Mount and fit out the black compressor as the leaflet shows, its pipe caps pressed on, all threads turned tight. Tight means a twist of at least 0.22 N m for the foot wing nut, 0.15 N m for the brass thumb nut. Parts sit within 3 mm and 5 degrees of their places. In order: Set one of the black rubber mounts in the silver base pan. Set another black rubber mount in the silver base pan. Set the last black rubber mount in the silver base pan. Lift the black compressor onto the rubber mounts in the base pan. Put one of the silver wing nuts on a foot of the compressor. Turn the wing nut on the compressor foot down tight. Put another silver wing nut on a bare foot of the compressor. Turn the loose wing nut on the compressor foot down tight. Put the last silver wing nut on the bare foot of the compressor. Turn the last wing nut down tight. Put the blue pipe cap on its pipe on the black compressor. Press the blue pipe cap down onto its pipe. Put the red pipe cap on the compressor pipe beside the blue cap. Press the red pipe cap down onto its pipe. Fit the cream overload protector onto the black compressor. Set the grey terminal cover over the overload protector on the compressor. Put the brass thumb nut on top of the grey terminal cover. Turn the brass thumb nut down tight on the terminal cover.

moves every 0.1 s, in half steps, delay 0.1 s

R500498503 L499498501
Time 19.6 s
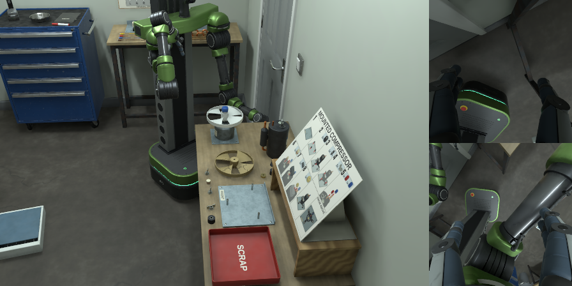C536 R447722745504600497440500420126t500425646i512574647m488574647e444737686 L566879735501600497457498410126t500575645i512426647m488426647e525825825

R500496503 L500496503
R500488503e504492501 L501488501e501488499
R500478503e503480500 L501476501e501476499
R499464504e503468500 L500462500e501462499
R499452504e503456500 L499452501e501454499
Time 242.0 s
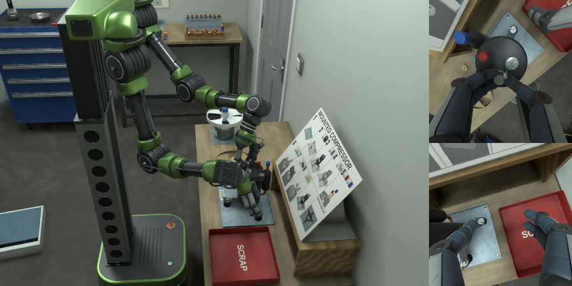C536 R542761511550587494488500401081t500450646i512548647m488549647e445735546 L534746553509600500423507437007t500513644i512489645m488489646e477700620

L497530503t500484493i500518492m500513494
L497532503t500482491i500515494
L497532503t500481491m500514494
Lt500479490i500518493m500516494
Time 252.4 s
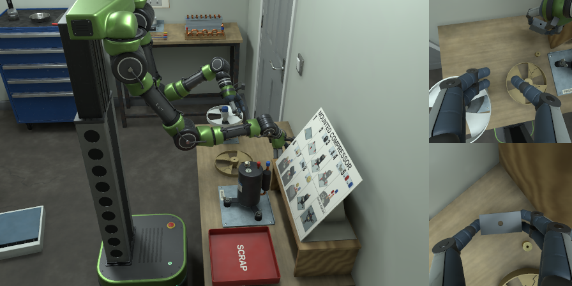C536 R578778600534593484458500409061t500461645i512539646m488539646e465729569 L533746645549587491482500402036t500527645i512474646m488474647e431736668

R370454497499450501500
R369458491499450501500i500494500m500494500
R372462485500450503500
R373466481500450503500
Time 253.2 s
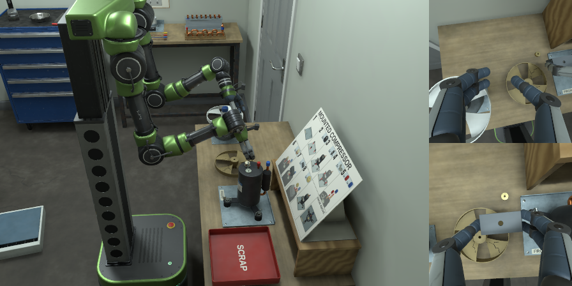C536 R536765597538593505515500401061t500461645i512539647m488540647e434737560 L533746645549587491482500402036t500527645i512474646m488474647e431736668

R416474488500468503500
R445484495500478503500
R470492497
hold
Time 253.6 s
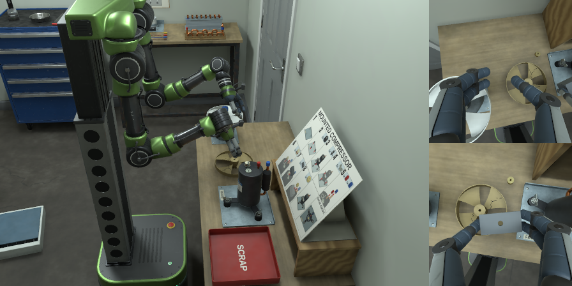C536 R522761595536593512532500405061t500461645i512539647m488539647e427737558 L533746645549587491482500402036t500527645i512474646m488474647e432736668

L499500499
hold
Rt500507499i500494499m500494499
B500499499
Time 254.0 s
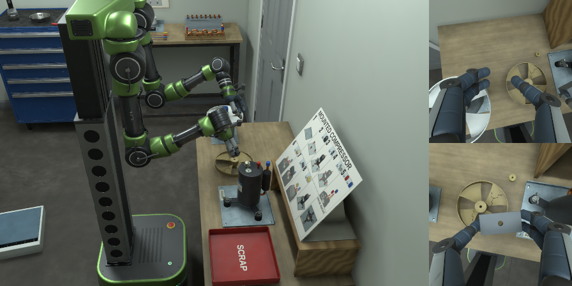C536 R521761595535593512533500406061t500461645i512539646m488539646e427737558 L533746645549587491482500402036t500527645i512474646m488474647e431736668

B494495489
B483489473
Rt500509499i500493499m500493499 B471483454
B463478442
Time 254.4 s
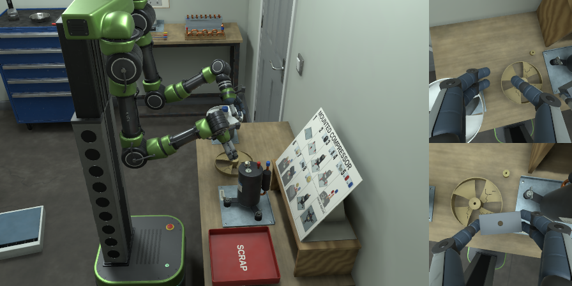C536 R516761584535593509527500404061t500460645i512539646m488539646e417737553 L531747633548587488475500403036t500527645i512474646m488474647e429736662

Ri500493500m500493500 B460476437
B462477441
B470482452
Rt500508499 B482489470
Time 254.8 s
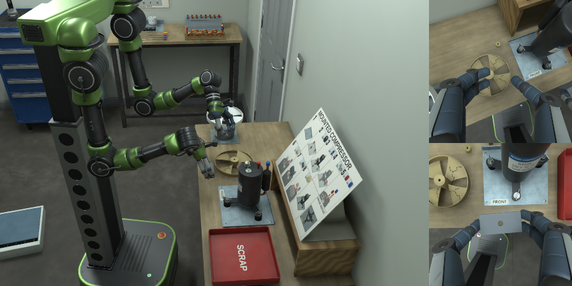C536 R492760554538593504510501401061t500461645i512539647m488539647e393737542 L514745600546586481460501408036t500527645i512474646m488474647e423736648

hold
L510504510
hold
hold
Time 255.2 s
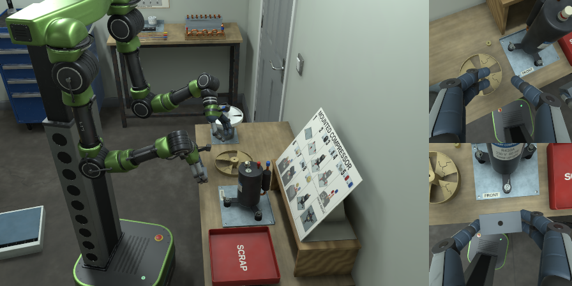C536 R492761553537593503508500400061t500461645i512539647m488539647e390737541 L515746599545587479458500409036t500527645i512474646m488474647e422736646

R493498496
hold
Rm500494499
hold
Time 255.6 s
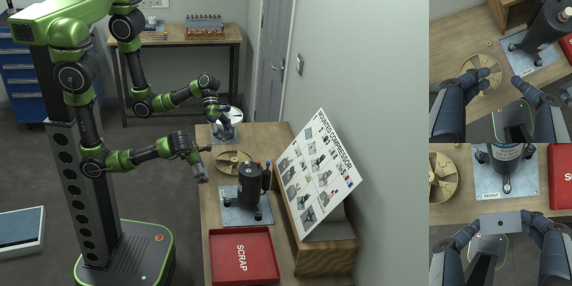C536 R490761552537593503508500400061t500461645i512539647m488539647e390737541 L514745598546587479458501409036t500527645i512474646m488474647e422736646

hold
hold
hold
hold
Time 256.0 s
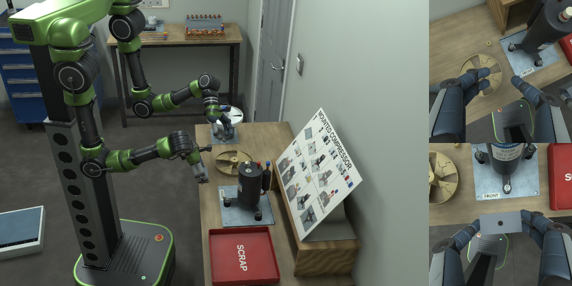C536 R491761553537593503508500400061t500461645i512539647m488539646e390737541 L515746598545587479458500409036t500527645i512474646m488474647e422736646

R513486498
R530472497
R558450496500502500500
R576434494
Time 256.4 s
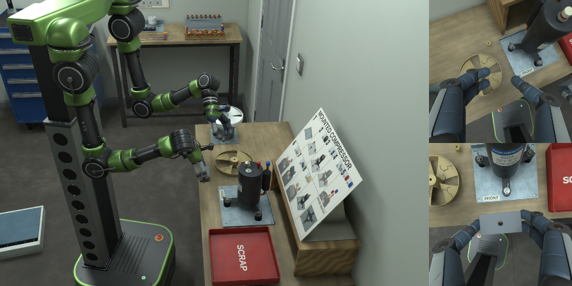C536 R495757552537593503508500400061t500461645i512539647m488539646e396737540 L514746598546587479458500409036t500527645i512474646m488474647e422736646

R588418494500502500500
R590410491500502497500
R589404492500504497500
R589404492
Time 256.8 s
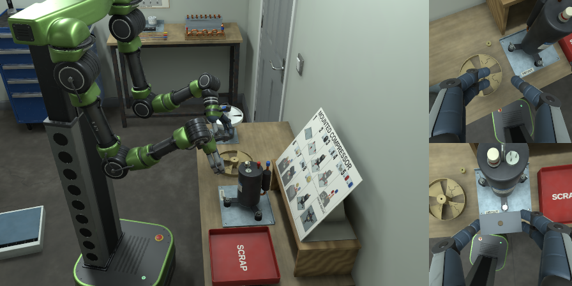C536 R511743551538593503507500400061t500461645i512539647m488539646e416734538 L515746598546587479458500409036t500527645i512474646m488474647e422736646

R590412494
R588430494500502500500
R566468493
R539500496
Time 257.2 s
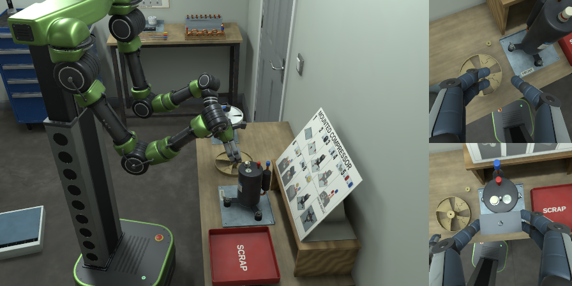C536 R525731549537593502505500400061t500461645i512539647m488539646e434727537 L514746598546587479458500409036t500527645i512474646m488474647e422736646

R515514498500502497500
R503510500
hold
hold
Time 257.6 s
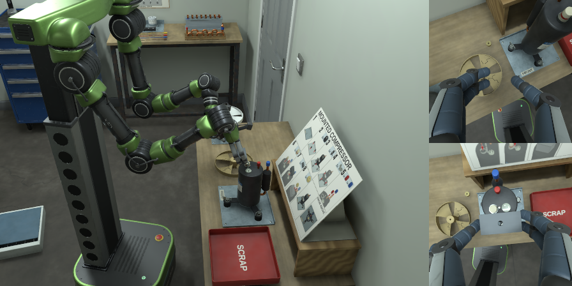C536 R528733549538592502504500400061t500461645i512539647m488539646e434727537 L514746598546587479458500409036t500527645i512474646m488474647e422736646

hold
hold
hold
hold
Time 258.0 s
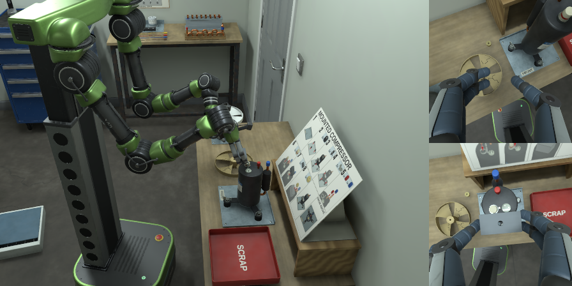C536 R528733549538592502504500400061t500461645i512539647m488539646e434727537 L514746598546587479458500409036t500527645i512474646m488474647e422736646

R496498502
hold
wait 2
R517500502
R533504503
